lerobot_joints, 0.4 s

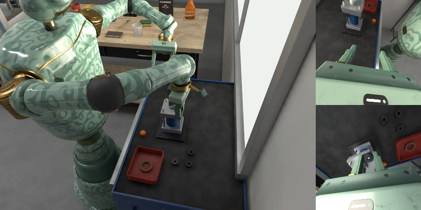R joints 112 9 -115 81 -93 86 -131, 489 -26 141, -1 0 -100, -17 -99 0, 30. L joints 70 80 -74 119 146 -68 133, 363 225 152, -1 -77 -64, -100 0 1, 70. Torso joints 419. Base. Camera 575 -636 795, -19 68 -71, 97 22 -5
{"right_j1.pos": 111.9, "right_j2.pos": 9.1, "right_j3.pos": -114.8, "right_j4.pos": 80.7, "right_j5.pos": -92.6, "right_j6.pos": 86.3, "right_j7.pos": -131.2, "right_grip.pos": 27, "left_j1.pos": 69.8, "left_j2.pos": 79.6, "left_j3.pos": -74.1, "left_j4.pos": 119.1, "left_j5.pos": 146.0, "left_j6.pos": -68.1, "left_j7.pos": 133.0, "left_grip.pos": 64, "t1.pos": 419.2, "forward.pos": 0.0, "left.pos": 0.0, "turn_left.pos": 0.0}

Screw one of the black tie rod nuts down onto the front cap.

{"right_j1.pos": 111.7, "right_j2.pos": 9.3, "right_j3.pos": -114.6, "right_j4.pos": 80.9, "right_j5.pos": -92.9, "right_j6.pos": 86.5, "right_j7.pos": -117.9, "right_grip.pos": 13, "left_j1.pos": 69.8, "left_j2.pos": 79.6, "left_j3.pos": -74.1, "left_j4.pos": 119.1, "left_j5.pos": 146.1, "left_j6.pos": -68.1, "left_j7.pos": 132.9, "left_grip.pos": 64, "t1.pos": 419.2, "forward.pos": 0.0, "left.pos": 0.1, "turn_left.pos": 0.0}
